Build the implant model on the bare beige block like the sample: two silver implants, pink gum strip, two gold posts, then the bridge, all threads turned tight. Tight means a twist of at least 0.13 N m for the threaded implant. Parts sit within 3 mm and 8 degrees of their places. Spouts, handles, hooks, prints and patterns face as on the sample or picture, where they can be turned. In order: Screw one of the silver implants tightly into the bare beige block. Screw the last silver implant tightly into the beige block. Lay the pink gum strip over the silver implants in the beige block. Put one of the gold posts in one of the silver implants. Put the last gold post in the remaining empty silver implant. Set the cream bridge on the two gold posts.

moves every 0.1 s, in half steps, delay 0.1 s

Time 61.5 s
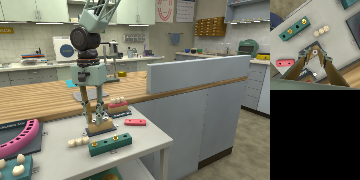C518 R452585411500600500400500509035e526414381

R500500500500416500500
R500500500500418500500
R500500500500418500500
R500500500500418500500
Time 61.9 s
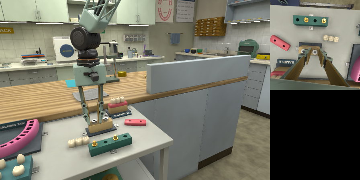C518 R452585411500600500414500449035e526414381

R500500500500416500500
R500500500500416500500
R500500500500416500500
R500500500500418500500
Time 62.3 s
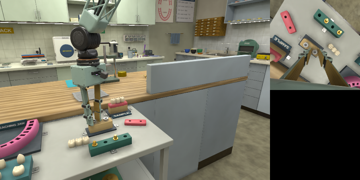C518 R452585411500600500460500408035e526414381

R500500500500418500500
R500500500500418500500
R500500500500416500500
R500500500500416500500
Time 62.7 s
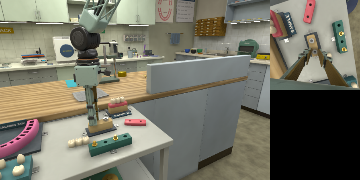C518 R452585411500600500521500402035e526414381

R500500500500418500500
R500500500502418501500
R500500500502418501500
R500500500500418500500
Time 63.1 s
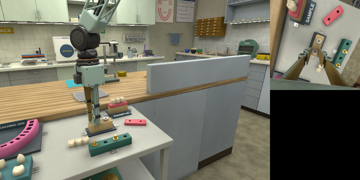C518 R452585411500600500574500433035e526414381

R500500500500418500500
R500500500500416500500
R500500500500416500500
R500502500500418500500
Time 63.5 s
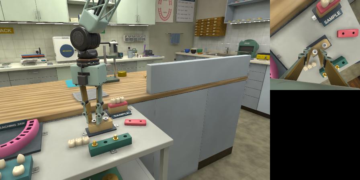C518 R452585411500600500599500489035e526414381

R500500500500418500500
R500500500500416500500
R500500500500416500500
R500500500500418500500
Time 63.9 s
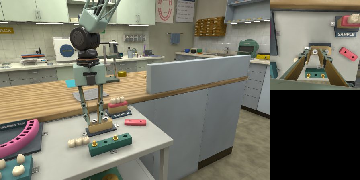C518 R452585411500600500587500549035e526414381

R500498500500424500500
R500500500500452500500
R500502500500482500500
hold
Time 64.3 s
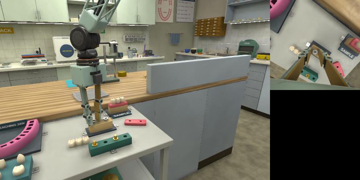C518 R452585411500600500557500582035e526414381

R500500500
R500500500500502500465
hold
R500500500500500500500
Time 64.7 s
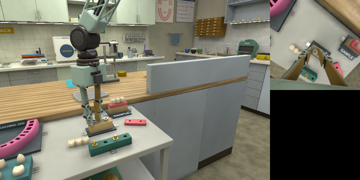C518 R452585411500600500558500582035e526414381

hold
hold
hold
hold
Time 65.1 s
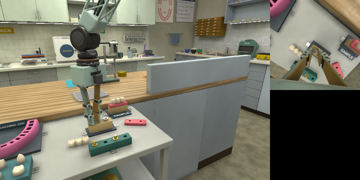C518 R452585411500600500558500582022e526414381

hold
R500498500500506500500
R500498500500534500500
R501500498500564500500
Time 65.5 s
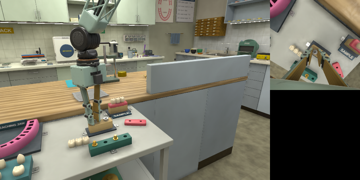C518 R452585411500600500561500579022e526414381

R501500498500578500500
R501500498500582500500
R500500500500582500500
R500500500500582500500
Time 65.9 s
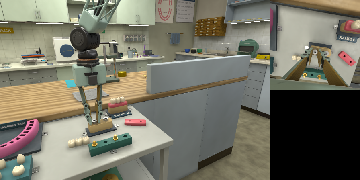C518 R452585411500600500595500532022e526414381

R501500498500582500500
R501500498500582500500
R501500498500582500500
R501500498500582500500
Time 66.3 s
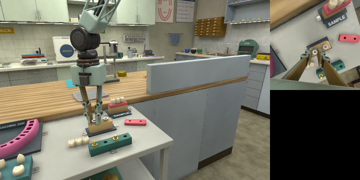C518 R452586411500600500596500472022e526414381

R501500498500582500500
R501500498500580500500
R501500498500582500500
R501500498500582500500
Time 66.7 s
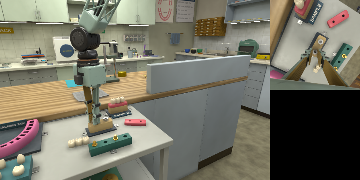C518 R452586411500600500563500422022e526414381

R501500498500582500500
R501500498500582500500
R501500498500582500500
R501500498500582500500
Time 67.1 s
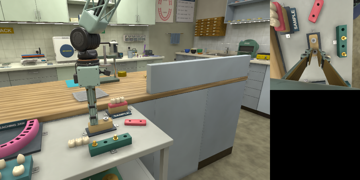C518 R452586412500600500506500400022e526414381

R501500498500580500500
R501500498500582500500
R501500498500582500500
R501500498500582500500
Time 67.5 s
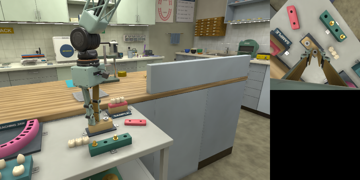C518 R452586412500600500448500415022e526414381

R501500498500582500500
R501500498500582500500
R501500498500582500500
R501500498500582500500
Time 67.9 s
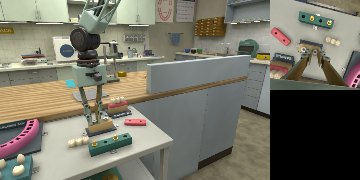C518 R452586412500600500408500461022e526414381

R501500498500580500500
R501500498500580500500
R500500497500582500500
R500500497500582500500
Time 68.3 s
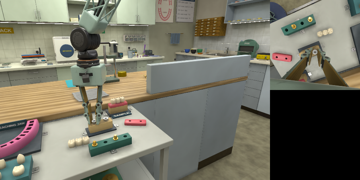C518 R452586412500600500402500520022e526414381

R501500498500582500500
R501500498500582500500
R501500498500584500500
R500502500500588500500
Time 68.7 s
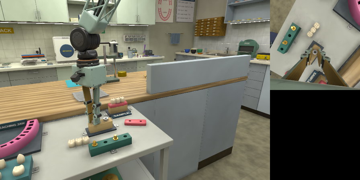C518 R452586411500600500429500571022e526414381

R501502498498586499500
R501502498500576500500
R503502500500568500500
R503502500500556500500
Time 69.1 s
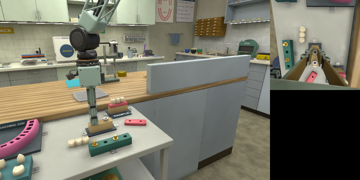C518 R452586411500600501478499598022e526414381

R501502498498540499500
R501500498500522500500
hold
hold
